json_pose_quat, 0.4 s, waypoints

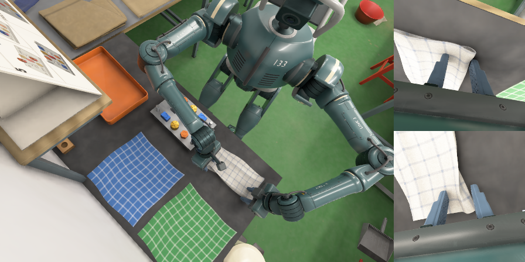R 466 57 16, 1 35 -94, 99 -13 -4, 39. L 483 245 16, -7 -33 -94, 99 -11 -3, 36. Base. Camera 700 -1 800, -38 -7 -92, -53 83 16
{"right": {"position": [0.466, 0.057, 0.016], "rotation": [0.129, -0.742, -0.647, -0.119], "gripper": 0.039}, "left": {"position": [0.483, 0.245, 0.016], "rotation": [0.103, 0.734, 0.657, -0.137], "gripper": 0.036}, "base": [0.000, 0.000, 0.000]}

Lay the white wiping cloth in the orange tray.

{"right": {"position": [0.461, 0.058, 0.014], "rotation": [0.126, -0.741, -0.648, -0.120], "gripper": 0.029}, "left": {"position": [0.479, 0.245, 0.015], "rotation": [0.102, 0.734, 0.657, -0.137], "gripper": 0.029}}
